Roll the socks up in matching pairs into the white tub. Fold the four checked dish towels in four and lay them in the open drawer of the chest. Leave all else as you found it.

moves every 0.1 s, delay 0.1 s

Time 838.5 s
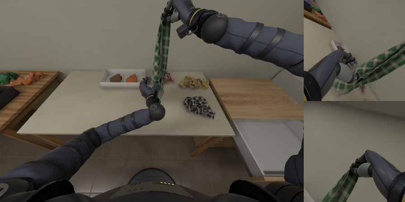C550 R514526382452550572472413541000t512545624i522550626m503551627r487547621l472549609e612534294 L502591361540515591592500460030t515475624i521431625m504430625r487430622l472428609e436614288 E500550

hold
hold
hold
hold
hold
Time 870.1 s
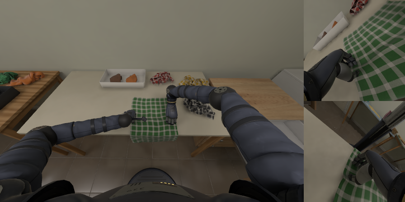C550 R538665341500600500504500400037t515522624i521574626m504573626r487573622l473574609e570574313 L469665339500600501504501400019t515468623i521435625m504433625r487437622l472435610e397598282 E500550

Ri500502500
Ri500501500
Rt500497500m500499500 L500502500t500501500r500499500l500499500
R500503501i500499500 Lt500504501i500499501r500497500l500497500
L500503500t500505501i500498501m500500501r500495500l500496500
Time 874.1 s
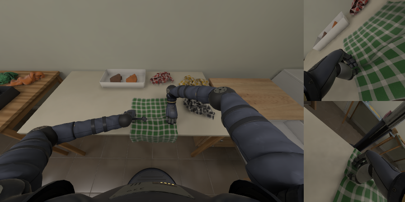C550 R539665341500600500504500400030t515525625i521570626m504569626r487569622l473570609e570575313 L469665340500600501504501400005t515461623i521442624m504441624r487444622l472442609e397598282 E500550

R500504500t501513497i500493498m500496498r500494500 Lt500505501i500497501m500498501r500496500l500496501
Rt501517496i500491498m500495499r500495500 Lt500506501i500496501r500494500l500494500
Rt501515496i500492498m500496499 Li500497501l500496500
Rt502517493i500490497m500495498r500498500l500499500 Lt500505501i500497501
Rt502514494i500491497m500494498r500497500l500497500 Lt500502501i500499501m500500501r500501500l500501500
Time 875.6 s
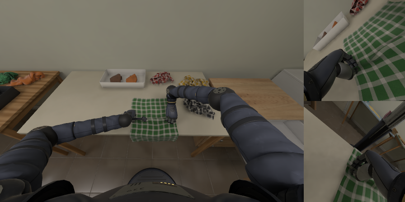C550 R539666341500600499504499400003t516540622i521557624m504559624r488556622l472558609e570575313 L469665340500600501504501400001t516459622i521444624m504443624r487445622l472443609e397598282 E500550

Rt500502499i500499500m500499500 Lt501491497i499505499m500503500r500501500
Rt501505498i500497500m500498500 Lt501489496i499506498m500503499
R500504501t501511496i500493499m500497499 Lt502484493i499509497m500505498l500501500
Rt502518492i500490497m500495498 Lt502481492i500511496m501506498r500501500
Rt504527486i499485494m501492497r500499500l500499500 Lt503478490i500512495
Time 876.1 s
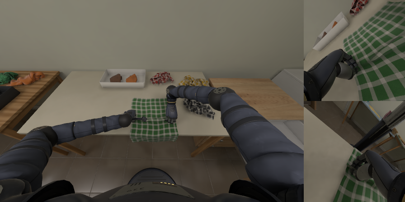C550 R539666341500600499504499400000t516542622i521556624m504557624r488555622l473557609e570575313 L469665340500600502504502400000t515459623i520444624m504443624r487447622l473445609e397598282 E500550

R501504501t504529485i499484493r500498500 Lt503474487i499514494m501508497
Rt504530483i499483492m501491496 L500504500t504468483i498518492m500510496r500501500l500501500
Rt504531482i499482492l500498500 Lt504468481i498519491
Rt504531482i499481492m500490496r500499500 Lt505468481i501520491
Lt506467481i501521491m501510495r500501500l500501500
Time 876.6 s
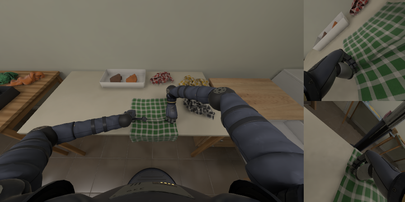C550 R539666341500600500504500400000t515543622i518557624m505556624r488553622l473555609e570575313 L469665340500600502504502400000t516457622i523444625m504444625r487448622l472446609e397598282 E500550

Rm500490496 Li495519491
Rt506532482r500499500l500499500 Li500521490l500501500
Ri502480491 Lm501511495r500501500
Rm501490495
Rr500499499
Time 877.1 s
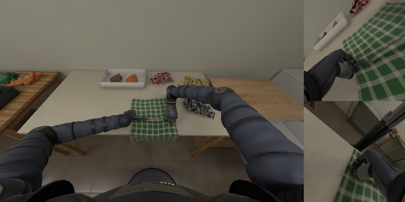C550 R539665341500600500504500400000t516543622i520557625m504555625r488552622l473554609e570575313 L469665340500600502504502400000t515457622i521443625m504444625r487449622l472447609e397598282 E500550

R501499501t503532481m501490495l500499500 L500500500
R501492501 L500493500
R501485502 L500486500
R500481501 L500481500
R499480500 L499479499499500500500
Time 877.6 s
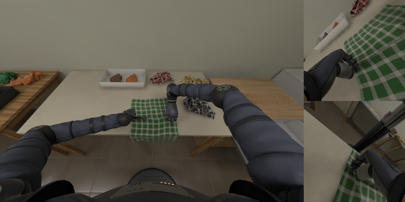C550 R539661341500600500504500400000t518544622i523556625m504554624r488551621l473553609e571572313 L469661339500600501504501400000t515456622i521444625m504444625r487449622l472447609e396597282 E500550

R499479500 L499478499
R500477500 L499477500
R500475500500501500500 L499476501500501500500e495487505
R499472499500502500500 L499473501499502500500
R498470498500502500500 L498470500499502500500
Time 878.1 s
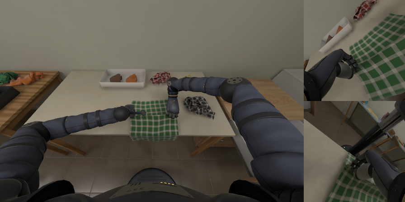C550 R538649341500600500503500400000t518544622i523556625m504554624r488551621l473553609e576564314 L468649339500600500503500400000t515456622i521444625m504444625r487449622l472447609e394592284 E500550

R497469497500502500500 L497468500500502500500
R497468496499502500500 L496467501500502500500
R496467495499502500500 L496467502500502500500
R496467494500503500500 L495467502500502500500
R495468493500504500500 L495469501500504500500e493483502
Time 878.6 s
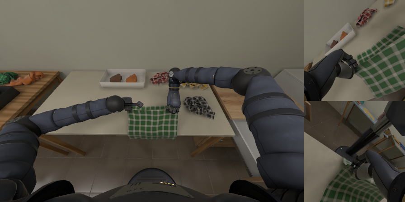C550 R536629339500600500499500400000t518544622i523556625m504554624r488551621l473553609e583552313 L466629340500600500499500400000t515456622i521444625m504444625r487449622l472447609e390583285 E500550

R495469493500505500500 L495470501500505500500e493481502
R494471491500506500500 L495471502500506500500
R493474489499507500500e507482496 L495473503500507500500
R492476487499507500500 L494475503500508500500
R492477487500507500500r500499500 L494477503500507500500
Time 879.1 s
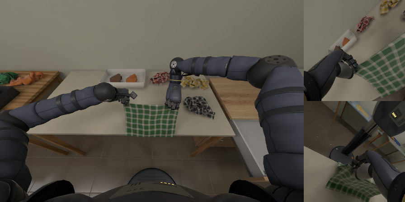C550 R533615334500600500488500401000t518544622i523556625m504554624r488551621l473553609e587544311 L464615341500600500488500401000t515456622i521443625m504444625r487449622l472447609e386576286 E500550

R492479487500507500500 L494479502499506500500
R492481486500506500500 L495481502500506500500
R492483486499506500500 L495483503500506500500
R493485487500505500500 L495485503500505500500
R493487488500505500500 L495486503500505500500
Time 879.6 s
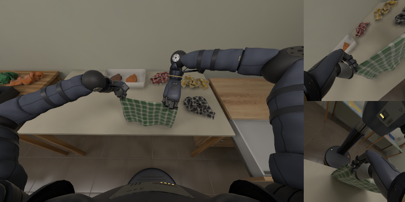C550 R529605327500600500477500403000t518544622i523556625m504553624r488550621l473553609e591537308 L461605342500600500477500403000t515456622i521443625m504444625r487449622l472447609e383570284 E500550

R493487489500505500500 L495487502500504500500
R496491491 L497491501500503500500
R499496496 L499496500
hold
R500500500
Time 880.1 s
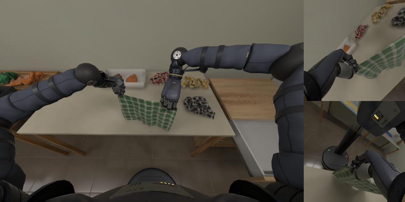C550 R526600323500600500472500404000t518544622i523556625m504553624r488550621l473553609e593534307 L459600343500600500471500404000t515456622i521443625m504444625r487449622l472447609e381567283 E500550

hold
B503500500
B514500500
B529500500
B541500500
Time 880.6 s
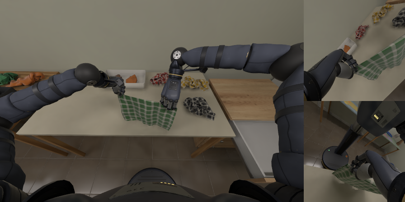C550 R526600324500600501472501404000t518544622i523556625m504553624r488550621l473553609e593534307 L459600343500600500471500404000t515456622i521443625m504444625r487449622l472447609e381568284 E500550

B544500501
B538500501
B524500500
hold
hold
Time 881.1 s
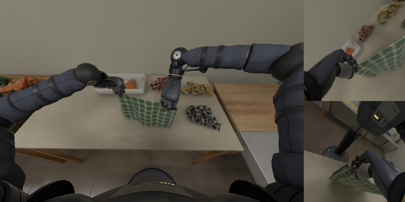C551 R526601321500600499472499404000t518544622i523556625m504553624r488550621l473553609e593534302 L459601341500600498471499404000t515456622i521443625m504444625r487449622l472447609e382567278 E500550

hold
hold
hold
hold
hold
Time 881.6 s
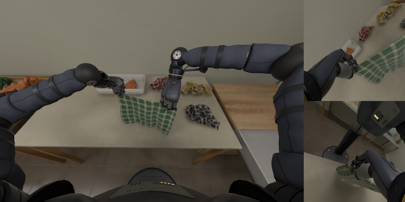C550 R526600323500600500472500404000t518544622i523556625m504553624r488550621l473553609e593534308 L459600343500600500471500404000t515456622i521443625m504444625r487449622l472447609e381567284 E500550

hold
hold
hold
hold
L500502503
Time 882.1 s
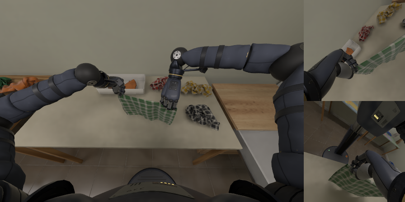C550 R526600323500600500472500404000t518544622i523556625m504553624r488550621l473553609e593534308 L459600343500600500471500404000t515456622i521443625m504444625r487449622l472447609e381567284 E500550

hold
hold
hold
hold
hold
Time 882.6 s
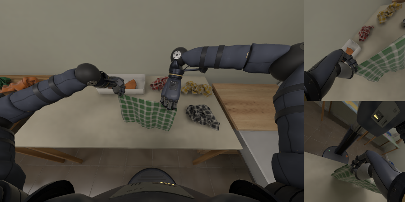C550 R526600323500600500472500404000t518544622i523556625m504553624r488550621l473553609e593534307 L459600343500600500471500404000t515456622i521443625m504444625r487449622l472447609e381568283 E500550

hold
R500500500
hold
hold
hold
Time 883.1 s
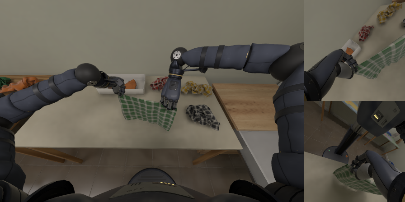C550 R526600323500600500472500404000t518544622i523556625m504553624r488550621l473553609e593534307 L459600343500600500471500404000t515456622i521443625m504444625r487449622l472447609e381567283 E500550

hold
hold
hold
hold
hold
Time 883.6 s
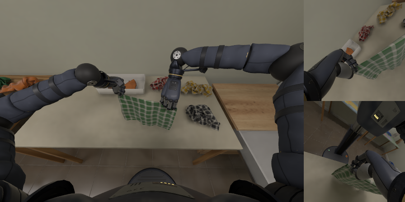C550 R526600323500600500472500404000t518544622i523556625m504553624r488550621l473553609e593534307 L459600343500600500471500404000t515456622i521443625m504444625r487449622l472447609e381567283 E500550

hold
hold
hold
hold
hold
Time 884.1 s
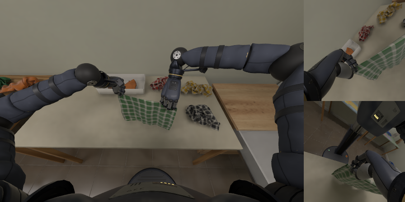C550 R526600323500600500472500404000t518544622i523556625m504553624r488550621l473553609e593534307 L459600343500600500471500404000t515456622i521443625m504444625r487449622l472447609e381567283 E500550

hold
hold
hold
hold
hold
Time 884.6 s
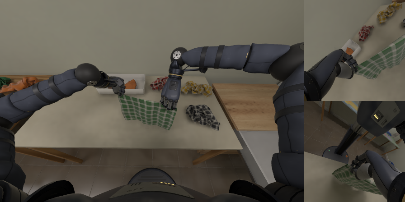C550 R526600323500600500472500404000t518544622i523556625m504553624r488550621l473553609e593534307 L459600343500600500471500404000t515456622i521443625m504444625r487449622l472447609e381567283 E500550

hold
hold
hold
hold
hold
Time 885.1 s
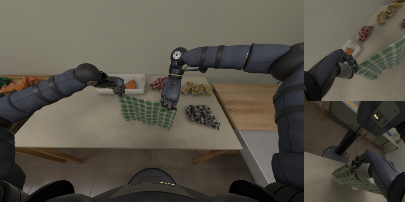C550 R526600323500600500472500404000t518544622i523556625m504553624r488550621l473553609e593534307 L459600343500600500471500404000t515456622i521443625m504444625r487449622l472447609e381567283 E500550

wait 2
R496499496500503500500 L498499503500503500500
R492499492499506500500 L497498505500506500500
R490499490499507500500 L496498506500506500500
R490499490500507501500 L495499507500507500500
R489498489500507501500 L495499508499508500500
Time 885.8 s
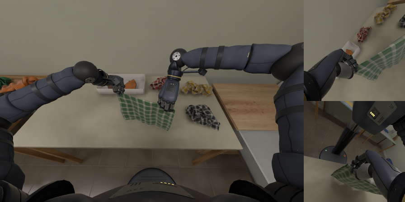C550 R523600320500600499464499407000t518544622i523557625m504553624r488550621l473553609e593534307 L458600345500600500464500407000t515456622i521443625m504444625r487449622l472447609e381567282 E500550

R488498489499508500500 L496498508499508500500
R486499489499509500500 L495498508500508501500
R485500488499509501500 L495499508500509501500
R484499488500510501500 L494499508500509500500
R482499487500510501500 L494498508500510500500
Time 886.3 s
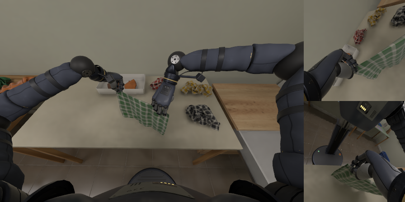C550 R515599314499600498450498413000t518544622i523557625m504553624r488550621l473553609e593533306 L456599349499600498449498414000t515456622i521443625m504444625r487449622l472447609e381566282 E500550

R480499487499511501500 L494499508499511501500
R479499487499512501500 L494499509499511501500
R477499487499512501500 L493499509499512500500
R475500487499512501500 L493500509500512500500
R472500487499513501500 L493500509500512501500
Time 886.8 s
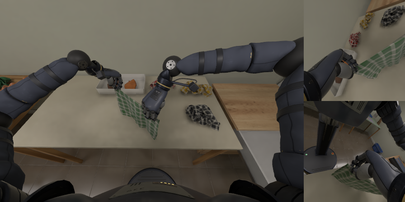C550 R504599307498600498433497426000t517544622i523557625m504553624r488550621l473553609e591530306 L452599354498600497432496426000t515456622i521443625m504444625r487449622l472447609e381566283 E500550

R470500487499513502500 L492500509499513502500
R469500487499513502500 L491499509499513501500
R468500488499513502500 L492500508499513501500
R467500488499513502500 L493500507499513501500
R467500489499513502500 L493500506499513502500
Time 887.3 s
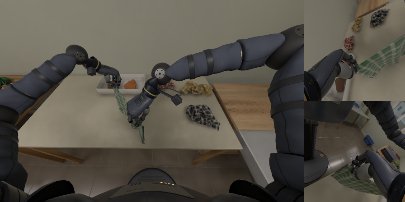C550 R487599300495600496417494445000t517544622i523556625m504553624r488550621l473553609e582526309 L448599358495600497417494445000t515456622i521443625m504443625r487449622l472447609e384566286 E500550

R468500490499513501500 L495499505500512502500
R470501491500512501500 L498499504500512501500
R471501492500512502500 L499500503499512502500
R472501493500512503500 L500501502499511502500
R474501494500511503500 L500502501500511502500
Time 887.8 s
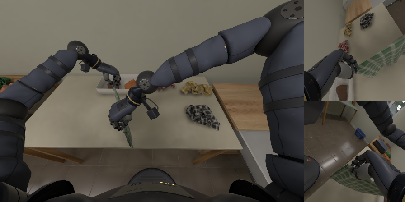C550 R469599295491600497406490467000t516545622i524556625m504553624r488550621l473553609e564515308 L446599361491600497406490467000t515456622i521443625m504443625r487449622l472447609e388566291 E500550

R476503494500511502500 L500503501500511502500e505495506
R477503495500510502500 L500503501500510502500l500501500
R478503496500509502500 L500502500500509502500
R479503497500509502500 L501503500499508502500
R481503497500509502500 L501503501499508501500
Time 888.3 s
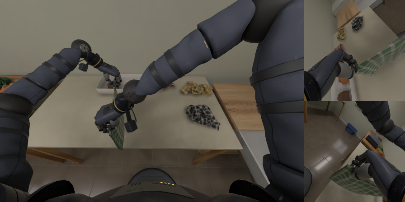C550 R456601293487599498402487485000t516545622i524556625m504553624r488550621l473553609e548507302 L446601361487599499402487485000t515456622i521443625m504443625r487449622l472448609e391565294 E500550

R483503497500508502500 L501503500500508501500
R484504497500507501500 L501503500500507501500
R484503497500507501500 L500504500500506502500
R485503498500506501500 L500503500500506502500
R491502499500504501500i496480491 L500501500500504501500
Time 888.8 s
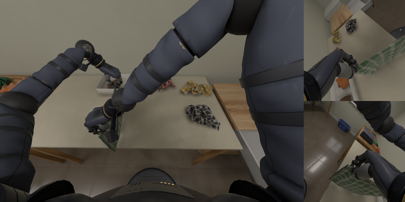C550 R448603292485599500401485497000t516545622i524556625m504553624r488550621l473553609e536503297 L446603361484599500401484497000t515456622i521443625m504443625r487449622l472448609e393565296 E500550

hold
hold
Ri496479491
hold
R502502499t504531482m500491496 L503503500
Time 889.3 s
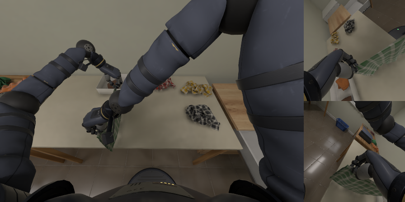C550 R446603292484599500401484500000t516545622i524556625m504553624r488550621l473553609e533503295 L446603361484599500401484499000t515456622i521443625m504443625r487449622l472448609e394565296 E500550

R506507499l500499500 L506507500
R509510500 L509510501
R510510500m502490495r500499500 L509511501
R510510500t505530482e506507508 L509511501
R509510500 L510510501
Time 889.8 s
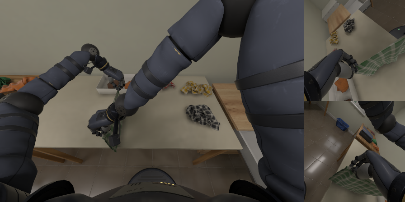C550 R450607292484599500401484499000t516547621i526555625m504554625r488550621l473552609e534504296 L449607362484599500401484499000t515456622i521443625m504443625r487449622l472448609e395567297 E500550

R510511500m500489495 L511511501
R511512499e508510509 L511512500
R512512499 L511512500
R512512499 L513512500
R513513499 L514513500
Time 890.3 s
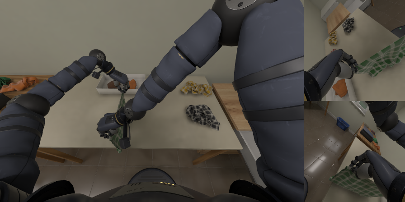C550 R456614292484599500401484499000t515547622i526555625m503554625r488550621l473552609e539510302 L456614362484599500401484499000t515456622i521443625m504443625r487449622l472448609e399571299 E500550

R515514499e514515512 L514514499
R516514499 L515514500
R517514499500499501500 L517514500
R518515499e518518512 L518515500
R518516499e520520512 L518516499
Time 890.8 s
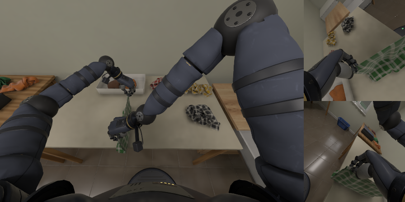C550 R464621292483599500401483499000t515547622i526555625m503554625r488550621l473552609e545516307 L463621362484599500401484499000t515456622i521443625m504443625r487449622l472448609e402574300 E500550

R519516498e519519510 L519516499500500501500
R519516499 L519516500
R520517499 L520516499
R521517499 L521517499
R521517499e524523506 L521517499
